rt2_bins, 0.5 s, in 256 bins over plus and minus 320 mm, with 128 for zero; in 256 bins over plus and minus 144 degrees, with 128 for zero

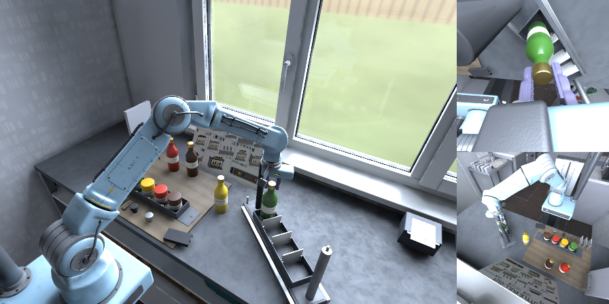R 599 -282 231, 0 0 -100, 37 -93 0, 27. Base. Camera -80 -539 886, 69 43 -58, 54 -84 1

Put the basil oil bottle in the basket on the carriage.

0 128 128 121 128 128 128 179 128 128 128
